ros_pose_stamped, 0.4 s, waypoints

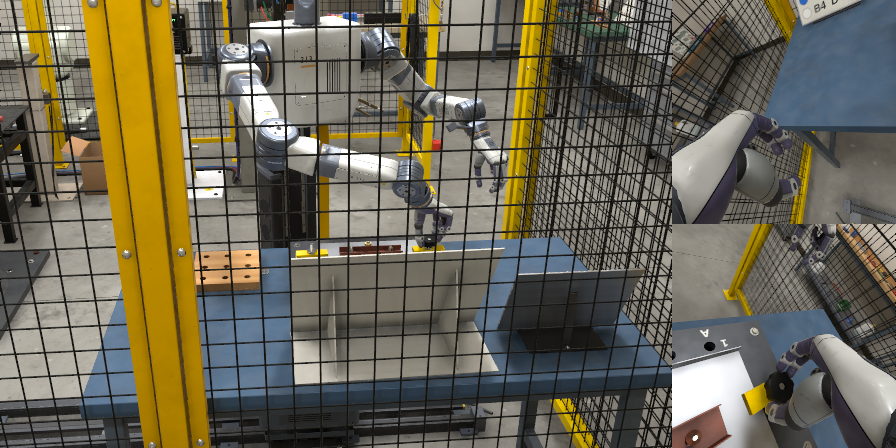R 535 93 93, 0 0 -100, -22 98 0, 40, tips 15 19 125, 24 74 125, 6 74 125, -10 40 66, -21 39 60. L 373 412 121, 1 -6 -100, -98 -21 0, 35, tips 15 -22 124, 24 -72 125, 6 -72 125, -10 -40 66, -22 -39 59. Base. Camera 1895 -935 910, -79 44 -42, 49 87 0
right_pose: {position: {x: 0.5346, y: 0.0926, z: 0.0927}, orientation: {x: -0.111, y: 0.994, z: 0.001, w: 0.001}}
right_gripper: {position: 0.0401}
right_thumb: {thumb_x: 0.0153, thumb_y: 0.0191, thumb_z: 0.1245}
right_index: {index_x: 0.0240, index_y: 0.0741, index_z: 0.1253}
right_middle: {middle_x: 0.0060, middle_y: 0.0742, middle_z: 0.1251}
right_ring: {ring_x: -0.0098, ring_y: 0.0399, ring_z: 0.0662}
right_little: {little_x: -0.0211, little_y: 0.0387, little_z: 0.0599}
left_pose: {position: {x: 0.3732, y: 0.4116, z: 0.1212}, orientation: {x: 0.776, y: -0.630, z: 0.024, w: 0.022}}
left_gripper: {position: 0.0351}
left_thumb: {thumb_x: 0.0146, thumb_y: -0.0219, thumb_z: 0.1240}
left_index: {index_x: 0.0240, index_y: -0.0721, index_z: 0.1249}
left_middle: {middle_x: 0.0061, middle_y: -0.0720, middle_z: 0.1248}
left_ring: {ring_x: -0.0100, ring_y: -0.0402, ring_z: 0.0657}
left_little: {little_x: -0.0216, little_y: -0.0393, little_z: 0.0594}
base: {forward: 0.0000, left: 0.0000, turn_left: 0.000}

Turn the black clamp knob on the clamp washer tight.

right_pose: {position: {x: 0.5353, y: 0.0936, z: 0.0935}, orientation: {x: -0.112, y: 0.994, z: 0.001, w: 0.001}}
right_gripper: {position: 0.0204}
right_thumb: {thumb_x: 0.0163, thumb_y: 0.0345, thumb_z: 0.1216}
right_index: {index_x: 0.0232, index_y: 0.0652, index_z: 0.1245}
right_middle: {middle_x: 0.0060, middle_y: 0.0654, middle_z: 0.1235}
right_ring: {ring_x: -0.0098, ring_y: 0.0399, ring_z: 0.0642}
right_little: {little_x: -0.0211, little_y: 0.0397, little_z: 0.0579}
left_pose: {position: {x: 0.3734, y: 0.4123, z: 0.1209}, orientation: {x: 0.776, y: -0.630, z: 0.021, w: 0.020}}
left_gripper: {position: 0.0354}
left_thumb: {thumb_x: 0.0146, thumb_y: -0.0218, thumb_z: 0.1240}
left_index: {index_x: 0.0239, index_y: -0.0721, index_z: 0.1249}
left_middle: {middle_x: 0.0061, middle_y: -0.0721, middle_z: 0.1248}
left_ring: {ring_x: -0.0101, ring_y: -0.0402, ring_z: 0.0658}
left_little: {little_x: -0.0214, little_y: -0.0392, little_z: 0.0597}
